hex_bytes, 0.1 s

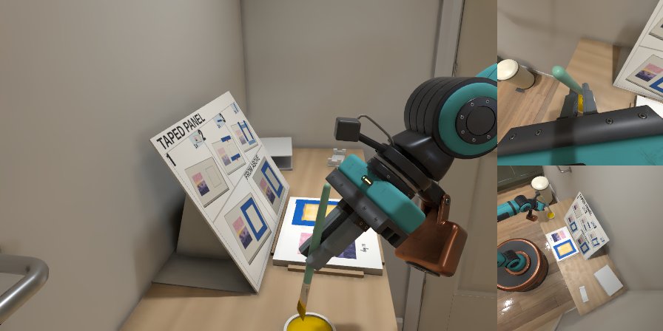R 65 260 370, -71 70 -10, -27 -14 95, 10. Camera 409, -2 36 93, 100 6 0

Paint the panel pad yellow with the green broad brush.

7F87F5811800800800FFE
